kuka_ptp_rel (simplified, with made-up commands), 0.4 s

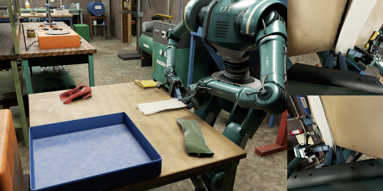R joints -9 64 -56 118 141 -17 -33, 205 -103 3, 20 90 -40, -10 -39 -92, 9. L joints 35 41 -91 124 45 -42 83, 207 -17 8, -7 -67 -74, 5 -74 67, 13. Torso joints 434. Base. Camera 873 958 518, -37 -85 -37, -92 40 2

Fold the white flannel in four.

R: PTP_REL {A1 -0.07, A2 0.08, A3 0.14, A4 0.06, A5 0.04, A6 -0.07, A7 0.02}
R: GRIP(6.2)
L: PTP_REL {A1 0.03, A2 -0.01, A3 0.05, A4 0.06, A5 0.04, A6 -0.05, A7 0.04}
L: GRIP(10.6)
